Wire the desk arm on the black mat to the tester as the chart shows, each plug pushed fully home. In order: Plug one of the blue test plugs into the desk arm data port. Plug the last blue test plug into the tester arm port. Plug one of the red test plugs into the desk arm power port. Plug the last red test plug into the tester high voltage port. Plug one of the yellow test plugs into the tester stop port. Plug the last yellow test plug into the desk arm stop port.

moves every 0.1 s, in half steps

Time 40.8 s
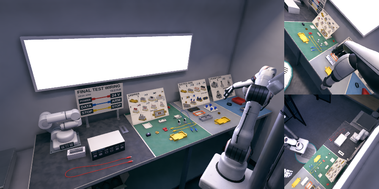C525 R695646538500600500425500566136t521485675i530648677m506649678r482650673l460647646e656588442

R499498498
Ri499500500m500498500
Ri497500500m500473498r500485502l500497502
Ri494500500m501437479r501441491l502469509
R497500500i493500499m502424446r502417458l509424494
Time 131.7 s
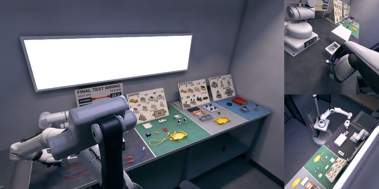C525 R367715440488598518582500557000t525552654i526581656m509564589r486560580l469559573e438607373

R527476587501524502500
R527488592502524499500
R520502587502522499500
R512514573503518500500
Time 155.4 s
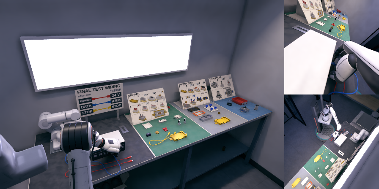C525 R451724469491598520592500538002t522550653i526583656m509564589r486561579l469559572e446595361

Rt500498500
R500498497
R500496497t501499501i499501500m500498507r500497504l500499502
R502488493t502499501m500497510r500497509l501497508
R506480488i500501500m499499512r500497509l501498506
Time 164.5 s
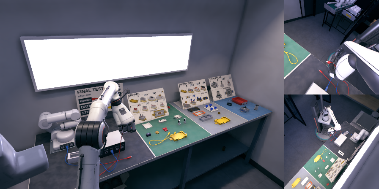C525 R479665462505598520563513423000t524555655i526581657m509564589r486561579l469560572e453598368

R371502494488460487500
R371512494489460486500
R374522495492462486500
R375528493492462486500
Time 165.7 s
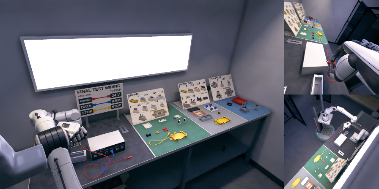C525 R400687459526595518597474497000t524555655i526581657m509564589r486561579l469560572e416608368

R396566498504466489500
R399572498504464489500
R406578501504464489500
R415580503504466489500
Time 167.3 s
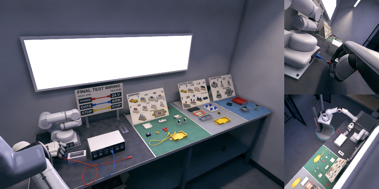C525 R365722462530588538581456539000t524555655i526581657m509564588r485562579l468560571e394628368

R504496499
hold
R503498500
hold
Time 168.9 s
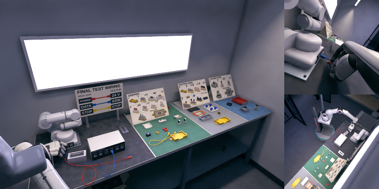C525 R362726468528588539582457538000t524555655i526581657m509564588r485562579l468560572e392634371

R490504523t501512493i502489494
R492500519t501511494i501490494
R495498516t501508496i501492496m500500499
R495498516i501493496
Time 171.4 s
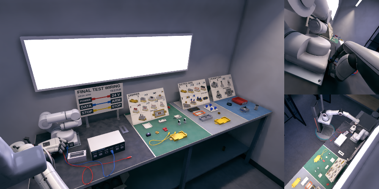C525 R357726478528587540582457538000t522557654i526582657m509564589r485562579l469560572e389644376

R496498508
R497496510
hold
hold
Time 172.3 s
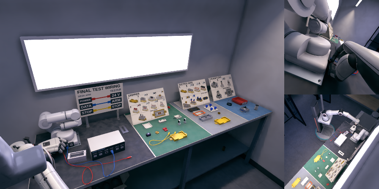C525 R357726478528587540582457538000t522557654i526582657m509564589r485562579l469560572e389644376

Rl500500501
Rt500498500i499502500l501500500
Rt500497500i499503500l501500500
Rt500493501i499505500m500499502r500499502l501499501
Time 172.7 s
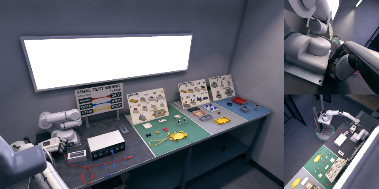C525 R357726479528587540581457538000t522554654i525584657m509564589r485562579l468560572e389645376

Rt502493500i500503500m500499508r500500505l501497506
Rt502495500i500501500m500497510r500498506l501498504
Rm500498510r501497509l501498507
R503496498m500500508r501497507l500500504
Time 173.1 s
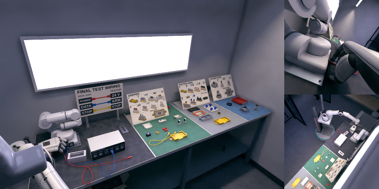C525 R357726479528587540581457538005t524547654i525587657m509561600r486559586l469557578e389645376

R501490492r500500504l500501504
R501480484r500500503l501500502
R507468472m500500502l501500502
R514458462r500499502
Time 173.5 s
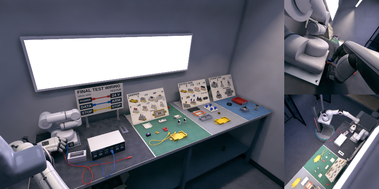C525 R358722475528587540581457539006t524547654i525587657m509562605r486558592l469557582e390639374

R522454459r500499502l500499501
R527458460
R526468468l501499501
R519478476l501499501
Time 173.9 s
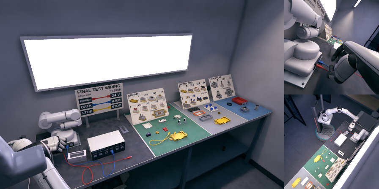C525 R362714467527587541582457539006t524547654i525587657m509561605r486557594l469556584e395626368

R514488485
R508494494
hold
hold
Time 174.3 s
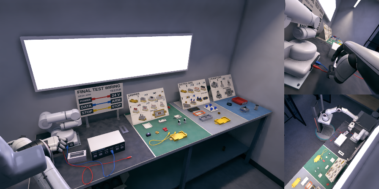C525 R364712465527587540581457539006t524547654i525587657m509561605r486557594l470555584e396624367

hold
hold
R512482483498508504500t501499500i500501499
R528466467496518505500
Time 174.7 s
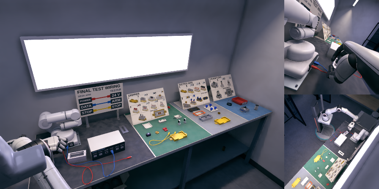C525 R365711464528588539583458537006t524547654i525587657m509561606r486557594l470555584e397623367

R556454455494528509500
R582456449494538512500
R603460451494546515500
R618470457494550515500
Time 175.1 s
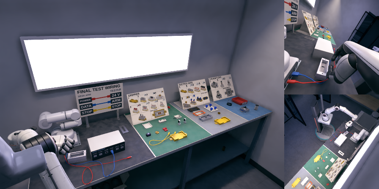C525 R384701452528592527594468510007t525546654i525588656m509562606r486557594l470555584e406613365

R628476467495554516500
R632482473495554516500
R633490481496554515500
R636498488499556516500
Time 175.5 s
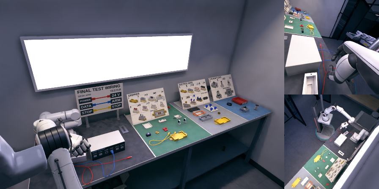C525 R408699447524596517595480477007t525546654i525588656m509562606r486557594l470555584e421604365

R635504497500556517500
R637510503503556518500
R634516509506554515500
R630522517508554514500
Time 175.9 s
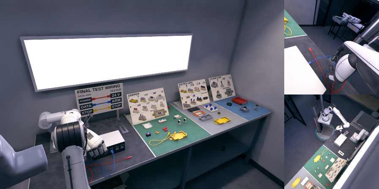C525 R441702448515598511576495436007t525546654i525588656m509562606r486557594l470555584e435601368

R625530527509556516500
R617540533511556514500
R598548534513550510500
R577554533513544508500
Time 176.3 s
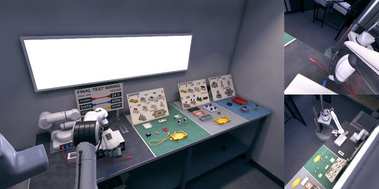C525 R464712456510598514544508411007t525546654i525588656m509562606r486557594l470555584e447605378

R550550527511532504500
R527542520510522503500
R510526510507512502500
R501510502
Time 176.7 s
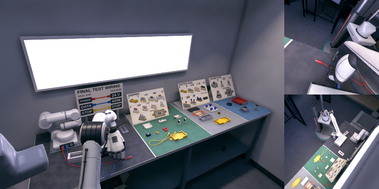C525 R469720460510598517529513405007t525546654i525588656m509562606r486557594l470555584e452610385

R499500498
hold
hold
hold
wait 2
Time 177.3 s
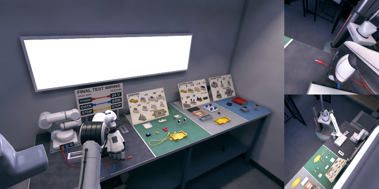C525 R469720460510598518530514406007t525546654i525588656m509562606r486557594l470555584e452610384

R498498497
hold
hold
hold
R511500502500498500500
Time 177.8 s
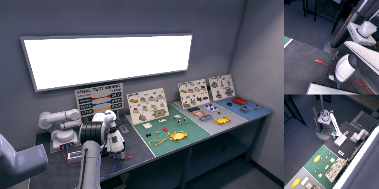C525 R469720460510598518530514406007t525546654i525588656m509562606r486557594l470555584e452610384

R524504505500494500500
R537512510502490499500
R544520512502488499500
R537530510500490500500
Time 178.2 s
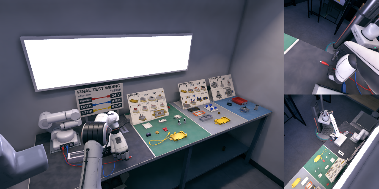C525 R475722462510598518535514407007t525546654i525588656m509562606r486557594l470555584e454611386

R526536508500492500500
R514536502502496499500
R504528499
R499516498
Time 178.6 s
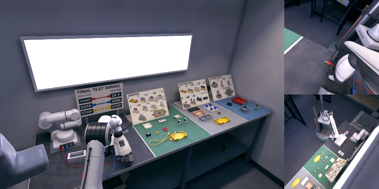C525 R480730463509598518539514409007t525546654i525588656m509562606r486557594l470555584e455614389

R499508498
Ri500500501
hold
Rt500503500i500499501
Rt500505500i500497501
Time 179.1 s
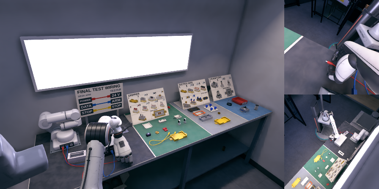C525 R480732463509598519539514409006t525547654i525587656m509562606r486557594l470555584e455615389

Ri500496501
Rt500503500
Rt500502501i500496501
Rt500502501i500496501
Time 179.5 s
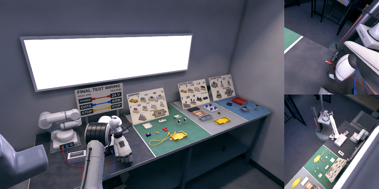C525 R480732463509598519539514409000t525551654i526584656m509562606r486557594l470555584e455615389

Rt500498500i501496500
Ri501495500
hold
Rt500501499i500501500
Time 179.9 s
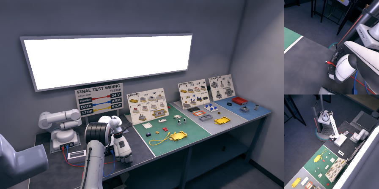C525 R480732463509598519539514409000t525549655i527578656m509562606r486557594l470555584e455615389

Rt500508497i500496497m500500498r500500498l500501499
Rt501514494i501491494m500499495r500500496l501500496
R500498497t502515493i502487493r500500496l501501496
R500492497m500500495r500500496l501501496
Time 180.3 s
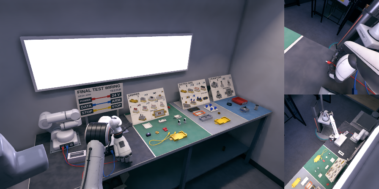C525 R480732464509598519539514409000t525553653i526578655m509561601r486557591l470556581e455615389

R499484498t502512495m500500495r500500496l501501496
R499474498t501509497i502491496r500500496
R500468497t500506498i501494497m500500496r500501496l500501497
R500464497m500500496r500501496l500501497
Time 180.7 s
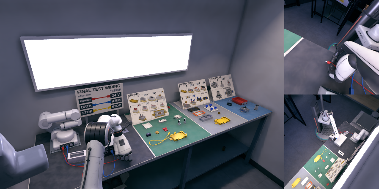C525 R480727464509598519540514409000t524553654i526578656m510561596r486557586l470557577e455613387

R499464498m500500496r499501496l500501497
R499474498m500501496r499501496l500501497
R500484497t501507497i501493496
Ri502492496m500502498r500502498l500501498
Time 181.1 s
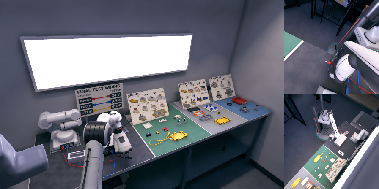C525 R480722463509598519540514409000t524553654i526578656m510562591r486558581l469559573e455611385

Rt501509497i502491496m500502498l500501499
Rr500502499
Ri501491495r499502499
R499496498500498500500
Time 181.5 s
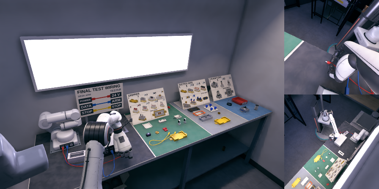C525 R480722463509598519540514409000t524553655i526578657m510564589r486560580l469560572e455611386

R499488496502488499500
R498478491502474499500
R496474485503460500500t501509496i502490494
R494474482504448499500t502511495i503488493
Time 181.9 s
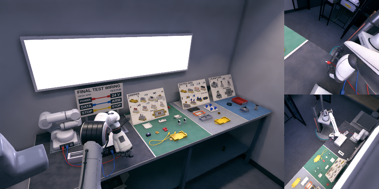C525 R480719463506598521552515416000t524553655i526578657m510564589r485561579l469560572e454606380

R492478479506442501500t502513494i503486492
R490484477504438502500t502514493i503485491
R490490477503438500500t501516492i502484490
R490492477504438502500
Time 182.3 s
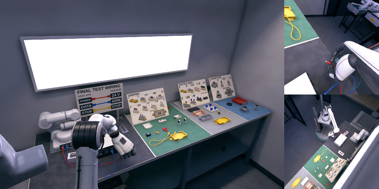C525 R477715458493597524586518453000t525553655i530577657m510564589r485561579l469560572e453596364

R489496478504438502500t501516492
R490500480504438502500
R488506484502438503500
R487508490504440505500
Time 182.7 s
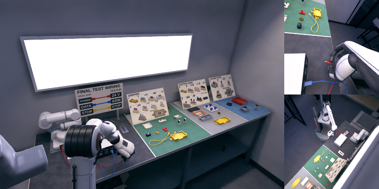C525 R473716454479596520598521499000t525553655i532577657m510564589r485561579l469560572e454591350

R488514494504446505500
R488518501502452503500t502516492
R490522507501462502500
R493522510501474502500
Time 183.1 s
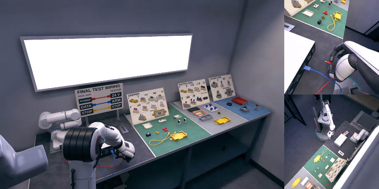C525 R470720454471595511590524535000t525553655i532577657m510564589r485561579l469560572e456590347

R494514509501484502500
R498506504501494502500t503516491
Rt503515493i498486491
Rt503510495i497490493m500500499r500501499
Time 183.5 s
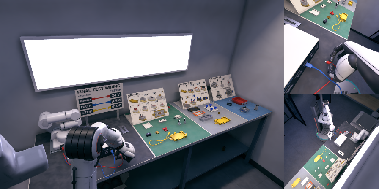C525 R469722455469595509587524542000t525553655i532577657m510564589r485561579l469560572e456590349

Rt502507496i496492495
hold
Ri500493496
Rm500500501
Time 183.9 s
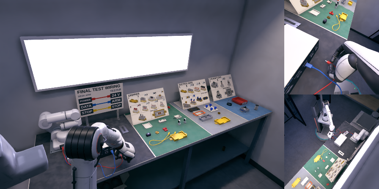C525 R469722455469595510587524542000t525552655i527577656m510564588r486561579l469560572e456590349

hold
hold
hold
R496500508500496500500
